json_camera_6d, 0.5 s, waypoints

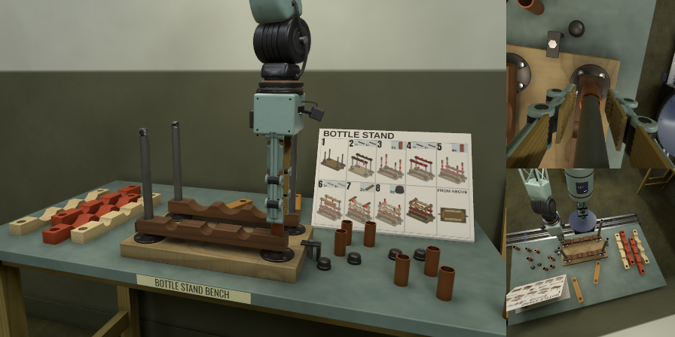R 53 84 824, -1 98 22, -29 21 -93, 43. Base. Camera 412, 0 -97 -23
{"arm": {"position": [0.053, 0.084, 0.824], "rotation": [0.957, 0.072, -0.280, -0.289, 0.209, -0.934], "gripper": 0.043}, "base": [0.000, 0.000, 0.000]}

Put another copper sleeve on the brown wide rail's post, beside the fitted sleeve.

{"arm": {"position": [0.060, -0.085, 0.783], "rotation": [0.957, 0.072, -0.280, -0.289, 0.209, -0.934], "gripper": 0.043}, "base": [0.000, 0.000, 0.000]}
